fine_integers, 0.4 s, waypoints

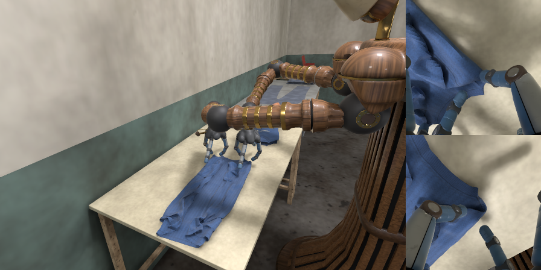R 518 -125 854, 0 0 -100, -100 1 0, 40, tips 0 -30 179, 145 0 158, 0 30 179, -146 0 158. L 714 -125 851, -1 0 -100, 100 0 -1, 40, tips 0 30 179, 144 0 160, 0 -30 179, -145 0 158. Base. Camera 219 1002 1492, 42 -82 -39, -90 -43 -6
51759,-12510,85420,-22105,22275,34,3974,0,-2956,17909,14524,-27,15833,23,2978,17878,-14582,-9,15764,71366,-12501,85114,-22154,-22178,29,3960,0,2957,17897,14363,2,15975,-13,-2963,17856,-14548,5,15792,0,0,0

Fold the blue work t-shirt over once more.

51749,-12351,85449,-22115,22285,17,3973,0,-2933,17904,14665,-27,15766,23,2949,17864,-14591,-9,15755,71485,-12013,82089,-22286,-22142,22,4019,0,2996,17905,14689,2,15653,-13,-3015,17870,-14606,5,15736,-1,-1,-3
